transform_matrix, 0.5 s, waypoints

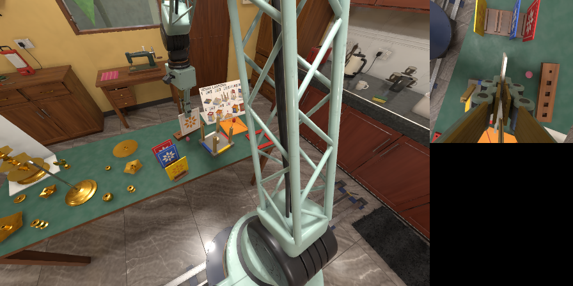R 688 48 1115, -1 2 -100, 97 24 0, 3. Camera 51 177 1585, 60 -28 -75, -42 -91 0
matrix: -0.245 0.970 -0.010 0.688 0.969 0.245 0.020 0.048 0.021 -0.005 -1.000 1.115; gripper: 0.003

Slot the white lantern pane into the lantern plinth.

matrix: -0.228 0.974 0.003 0.761 0.974 0.228 -0.001 -0.103 -0.001 0.003 -1.000 1.119; gripper: 0.000
